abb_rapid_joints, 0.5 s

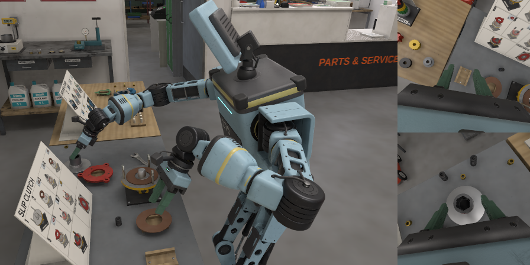R joints 89 33 -84 60 -128 57 52, 715 -323 76, 56 -15 -81, -25 -97 1, 78. L joints 100 77 -73 132 -110 88 65, 431 356 253, 51 10 -86, 19 -98 0, 45. Torso joints 488. Base. Camera 514 1128 855, -22 -87 -44, -97 24 2
T_ROB_R: MoveAbsJ [89.1,32.7,-83.7,60.4,-128.5,57.3,52.3], vmax, fine, tool0;
T_ROB_R: g_MoveTo 78.0;
T_ROB_L: MoveAbsJ [100.3,76.5,-72.5,132.2,-110.2,87.9,65.2], vmax, fine, tool0;
T_ROB_L: g_MoveTo 45.0;
Set_torso [488.2];
Set_base [0.0,0.0,0.0];

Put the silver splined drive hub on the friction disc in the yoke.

T_ROB_R: MoveAbsJ [86.6,28.2,-83.8,51.4,-128.6,52.2,49.8], vmax, fine, tool0;
T_ROB_L: MoveAbsJ [100.3,76.5,-72.5,132.2,-110.1,87.8,65.2], vmax, fine, tool0;
Set_base [-0.1,0.0,0.0];
